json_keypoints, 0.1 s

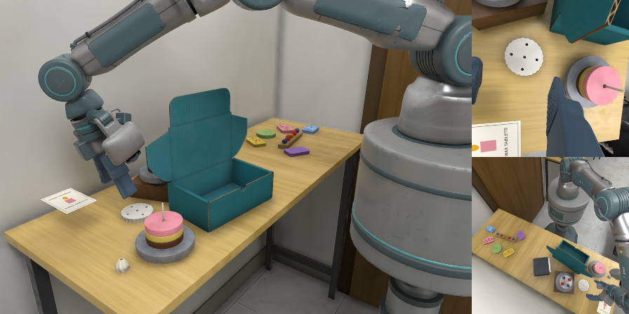R 413 532 92, -14 -29 -95, -99 2 14, 81. Camera -242 799 434, 70 -61 -37, -65 -76 1
{"arm": {"points": [429.4, 566.5, 206.1, 463.1, 530.9, 85.4, 362.8, 532.5, 99.4]}}

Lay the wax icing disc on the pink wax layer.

{"arm": {"points": [436.1, 540.8, 173.8, 471.3, 500.6, 55.0, 370.8, 501.7, 68.1]}}
